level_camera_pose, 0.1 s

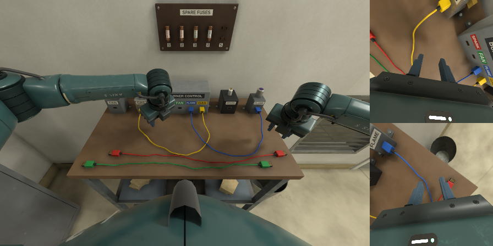R 339 392 339, 22 92 32, 74 5 -67, 40. L -106 389 395, -19 93 31, 73 -8 68, 40. Base. Head 0 46. Camera 474, 0 72 70, 100 0 0
R585598335522592532574505433040 L473597349481593531573492568040 B500500500 E500500

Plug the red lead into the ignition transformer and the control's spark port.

R584598331526593528563506423040 L466598343476593526560493580040
